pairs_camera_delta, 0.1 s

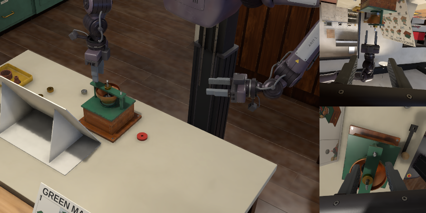R -224 -116 1708, -3 77 63, 26 -60 75, 44. L 177 -70 1628, -97 -6 22, -21 61 -76, 53. Base. Camera 1200, 3 -77 -63

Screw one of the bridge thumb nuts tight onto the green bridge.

R: position x=-46 y=-10 z=+33 rotation rx=+0.9 ry=-18.1 rz=-14.8 | L: position x=-1 y=+0 z=+0 rotation rx=+0.0 ry=+0.0 rz=-0.1 | base forward=+0 left=+0 turn_left=+0.0
